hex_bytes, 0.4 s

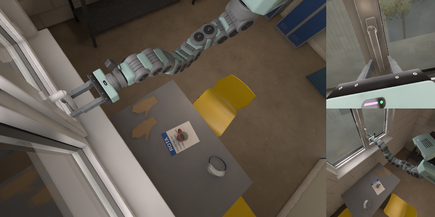R -191 549 170, -80 9 -59, -60 0 80, 48. Base. Camera 2171, 18 93 31, 98 -19 0

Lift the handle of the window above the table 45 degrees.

7FD800806800800800EE0800800800
